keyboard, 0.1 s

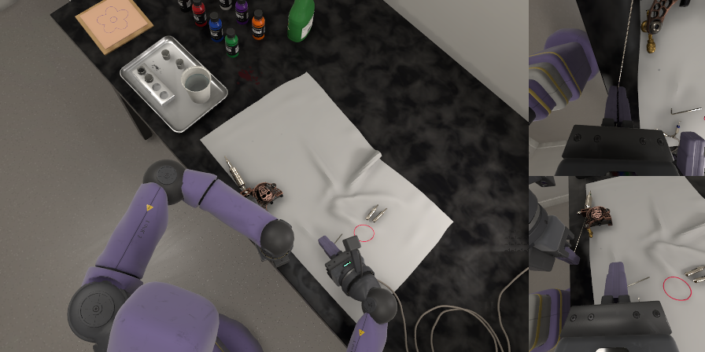R 134 976 197, -47 47 75, 85 0 53, 0. L 25 1017 189, -2 100 6, 92 -1 39, 1. Camera 1034, 1 94 33, 100 -1 0

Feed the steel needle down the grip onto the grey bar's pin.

L> a1 w2
